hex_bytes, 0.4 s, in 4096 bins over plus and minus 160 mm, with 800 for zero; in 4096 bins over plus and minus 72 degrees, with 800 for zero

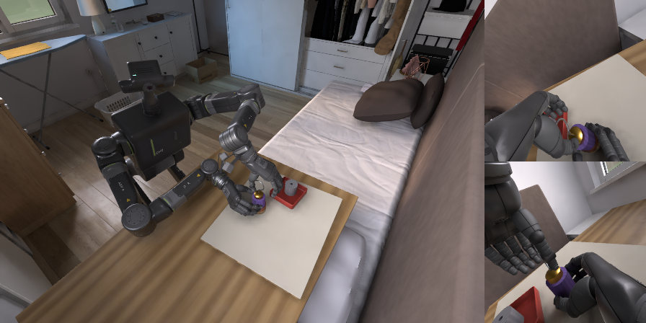R 28 722 563, 92 40 -5, -3 -7 -100, 40, tips 15 19 124, 21 75 125, 4 75 125, -12 74 122, -27 69 109. L 48 657 557, 0 100 -1, -95 0 32, 55, tips 16 -12 124, 21 -82 125, 4 -83 125, -12 -83 122, -28 -85 109. Base. Camera 779, -3 68 73, 100 4 0

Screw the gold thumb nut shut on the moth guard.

800800800800800800BC18008008008008008008008008008008008008008008007C77FB8018047FC7E568F7F28147FF800800800800800800800800800800800800800800800
